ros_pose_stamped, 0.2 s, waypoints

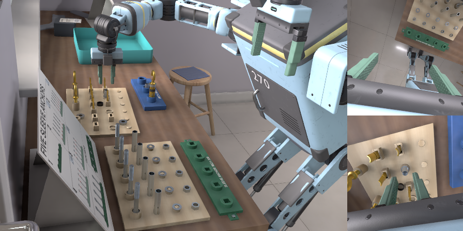R 528 -421 86, 0 0 -100, -98 18 0, 32. L 367 278 419, 0 0 -100, 0 -100 0, 110. Base. Camera 907 907 689, -40 -79 -47, -91 41 9
right_pose: {position: {x: 0.5285, y: -0.4209, z: 0.0860}, orientation: {x: 0.641, y: -0.767, z: 0.002, w: 0.002}}
right_gripper: {position: 0.0322}
left_pose: {position: {x: 0.3675, y: 0.2782, z: 0.4188}, orientation: {x: -1.000, y: -0.001, z: 0.000, w: 0.000}}
left_gripper: {position: 0.1100}
base: {forward: 0.0000, left: 0.0000, turn_left: 0.000}

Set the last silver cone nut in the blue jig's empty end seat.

right_pose: {position: {x: 0.5282, y: -0.4222, z: 0.0739}, orientation: {x: 0.638, y: -0.770, z: 0.001, w: -0.002}}
left_pose: {position: {x: 0.3676, y: 0.2781, z: 0.4187}, orientation: {x: -1.000, y: -0.001, z: 0.000, w: 0.000}}
base: {forward: -0.0001, left: 0.0000, turn_left: 0.000}
